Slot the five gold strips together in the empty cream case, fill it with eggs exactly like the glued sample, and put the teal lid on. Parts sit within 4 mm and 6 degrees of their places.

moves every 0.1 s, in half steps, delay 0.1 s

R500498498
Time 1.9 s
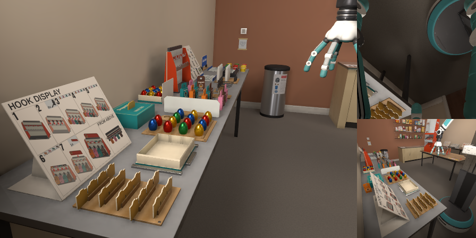C519 R624534475500600500473500404158t500410647i585472647m553573647r447573647l415472647e625396405

R486500498500502500500
R462500497500506500500
R434500494500510500500
R412502491500514500500
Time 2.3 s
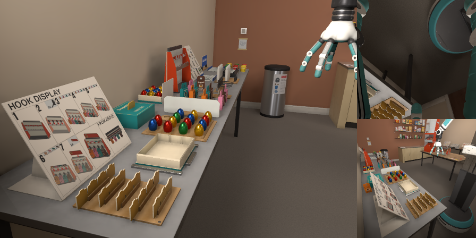C519 R620534475500600500471500404158t500410647i585472647m553573647r447573647l415472647e623396405

R396502485500516500500
R387502479500518500500
R385502471500520502500
R385504463500522502500
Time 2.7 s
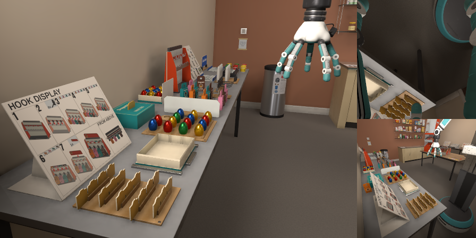C519 R595534471501600500458500409158t500410647i585472647m553573647r447573647l415472647e615397405

R387502457500522502500
R389502451500522502500
R394502443500524502500
R398502437500524502500
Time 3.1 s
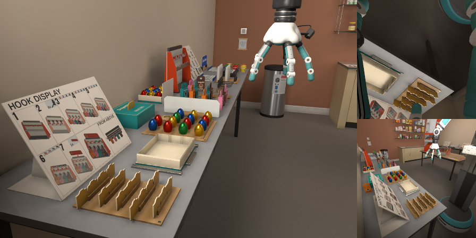C519 R570535460501600500443500418158t500410647i585472647m553573647r447573647l415472647e605397402

R402502433500524502500
R406502427500526502500
R412502421500526502500
R416504415500524500500
